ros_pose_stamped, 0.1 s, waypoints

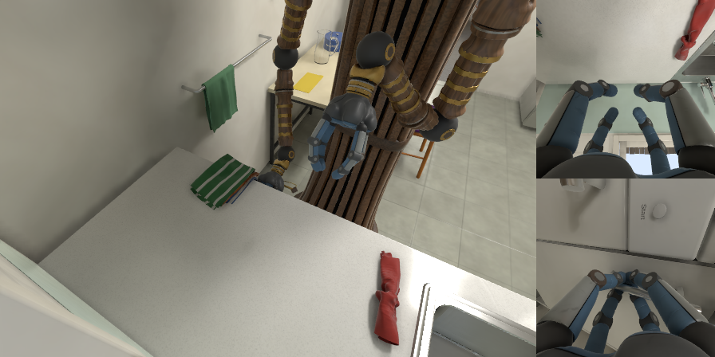R 422 -200 733, 90 13 -42, 40 -66 64, 0, tips 0 -10 178, 8 0 179, 0 9 178, -9 0 179. L 474 87 1218, 63 9 -77, -63 63 -45, 48, tips 0 34 179, 34 0 179, 0 -34 179, -33 0 179. Camera 936 250 1701, -53 -40 -75, -61 79 0
right_pose: {position: {x: 0.4217, y: -0.2001, z: 0.7327}, orientation: {x: 0.754, y: 0.378, z: 0.510, w: 0.171}}
right_gripper: {position: 0.0000}
right_thumb: {thumb_x: 0.0000, thumb_y: -0.0101, thumb_z: 0.1782}
right_index: {index_x: 0.0082, index_y: -0.0003, index_z: 0.1787}
right_middle: {middle_x: 0.0000, middle_y: 0.0095, middle_z: 0.1784}
right_ring: {ring_x: -0.0092, ring_y: 0.0003, ring_z: 0.1793}
left_pose: {position: {x: 0.4739, y: 0.0869, z: 1.2184}, orientation: {x: -0.416, y: 0.843, z: -0.107, w: 0.324}}
left_gripper: {position: 0.0478}
left_thumb: {thumb_x: 0.0000, thumb_y: 0.0338, thumb_z: 0.1792}
left_index: {index_x: 0.0337, index_y: -0.0002, index_z: 0.1788}
left_middle: {middle_x: 0.0003, middle_y: -0.0335, middle_z: 0.1786}
left_ring: {ring_x: -0.0335, ring_y: 0.0001, ring_z: 0.1792}

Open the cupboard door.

right_pose: {position: {x: 0.3947, y: -0.2082, z: 0.7340}, orientation: {x: 0.754, y: 0.378, z: 0.509, w: 0.170}}
right_thumb: {thumb_x: 0.0000, thumb_y: 0.0201, thumb_z: 0.1559}
right_index: {index_x: -0.0338, index_y: -0.0003, index_z: 0.1417}
right_middle: {middle_x: 0.0000, middle_y: -0.0324, middle_z: 0.1415}
right_ring: {ring_x: 0.0349, ring_y: 0.0004, ring_z: 0.1405}
left_pose: {position: {x: 0.4738, y: 0.0871, z: 1.2184}, orientation: {x: -0.418, y: 0.842, z: -0.112, w: 0.323}}
left_gripper: {position: 0.0476}
left_thumb: {thumb_x: 0.0000, thumb_y: 0.0338, thumb_z: 0.1788}
left_index: {index_x: 0.0336, index_y: -0.0002, index_z: 0.1789}
left_middle: {middle_x: 0.0003, middle_y: -0.0343, middle_z: 0.1785}
left_ring: {ring_x: -0.0340, ring_y: 0.0003, ring_z: 0.1790}
